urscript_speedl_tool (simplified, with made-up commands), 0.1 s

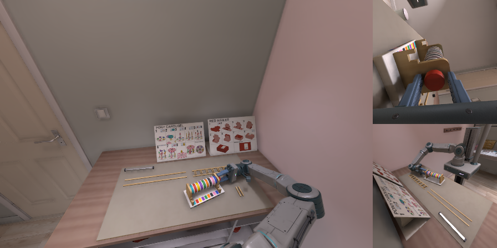R 195 656 486, -92 0 -39, -5 -99 10, 42. Base. Camera 740, 0 50 87, 100 0 0

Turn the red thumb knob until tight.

speedl(in_tool([0.000, 0.000, 0.000, 0.00, 0.00, 0.00]), a=5)
rq_move(157)
set_base([0.000, 0.000, 0.00])
